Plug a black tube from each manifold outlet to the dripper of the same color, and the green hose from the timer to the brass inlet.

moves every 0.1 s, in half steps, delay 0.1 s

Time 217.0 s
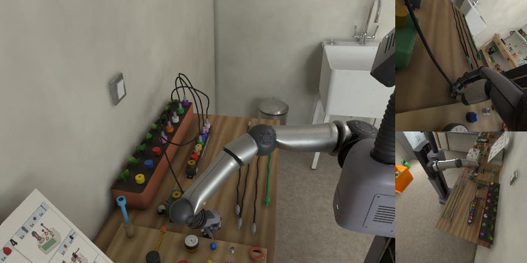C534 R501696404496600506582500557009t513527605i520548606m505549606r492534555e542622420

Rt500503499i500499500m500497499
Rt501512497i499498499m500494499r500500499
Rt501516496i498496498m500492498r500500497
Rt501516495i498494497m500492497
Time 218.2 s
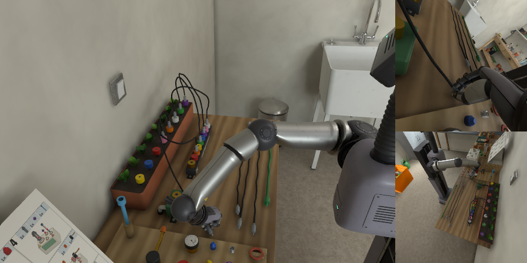C534 R502691408492599510582501557006t513529605i520547606m505548606r492534549e543616424

R520380586525492525500
R523378603529488525500e556376553
R524384616530486522500t502520492i498490496m499489495r500501499e564386552
R525390623533484520500t502522491m499488494
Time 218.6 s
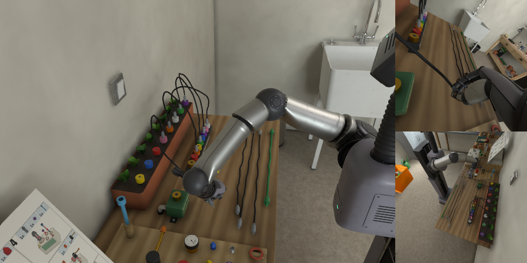C534 R505671424477594524578503562005t513529605i520547606m505548606r492535548e551595433

R526394627532482518500
R527396629534482517500r500501499
R526398632531480516500i497490496
R526402634531480516500
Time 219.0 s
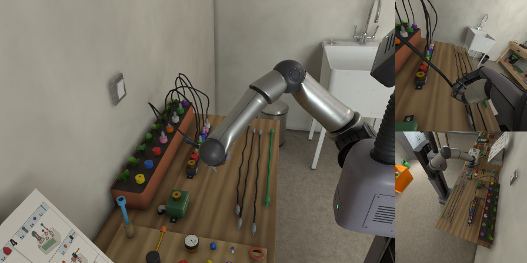C534 R508654446464586537571499571005t513529605i521547606m505548606r492536547e564581442

R524414640532480518500
R524428647532480522500
R523448652533480527500
R520468656532482530500
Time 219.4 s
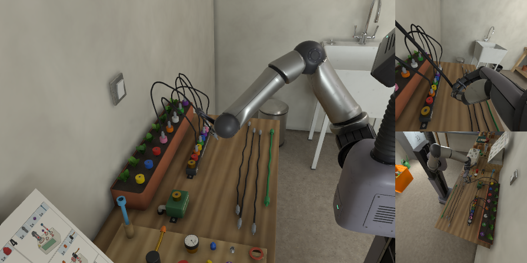C534 R512641471450573546562494578005t513529604i520547606m505548606r492536546e580574452

R520490659530482531500
R516506661528484534500
R514516662528484534500
R513520660526484536500
